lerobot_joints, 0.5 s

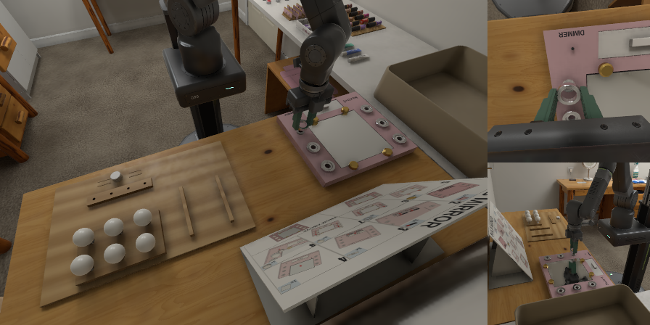R joints -34 44 99 1 38 33, 456 192 68, -1 0 -100, -1 100 0, 36. Torso joints 464. Base. Camera 858 -136 553, -56 19 -81, 36 93 -3
{"j1.pos": -34.1, "j2.pos": 43.6, "j3.pos": 99.3, "j4.pos": 0.7, "j5.pos": 37.7, "j6.pos": 32.8, "grip.pos": 32, "t1.pos": 464.0, "forward.pos": 0.0, "left.pos": 0.0, "turn_left.pos": 0.0}

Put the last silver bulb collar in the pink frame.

{"j1.pos": -30.2, "j2.pos": 48.5, "j3.pos": 88.0, "j4.pos": 8.8, "j5.pos": 57.3, "j6.pos": 23.7, "grip.pos": 0, "t1.pos": 464.0, "forward.pos": 0.1, "left.pos": 0.1, "turn_left.pos": 0.0}
